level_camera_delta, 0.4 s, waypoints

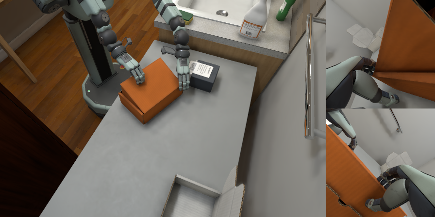R -103 647 565, 26 92 -28, 64 -38 -67, 45, tips 12 9 104, 18 65 105, 3 67 105, -10 65 102. L 82 715 593, 2 95 -31, -8 31 95, 66, tips 13 0 105, 18 -79 105, 3 -78 105, -10 -79 102. Base. Camera 773, 0 84 54, 100 0 0

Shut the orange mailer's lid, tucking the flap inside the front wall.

R498513502499499499485t500507500i500498500m500498500r500500500 L500500500500500500499t500500500i500502500m500500500r500500500 B500500500
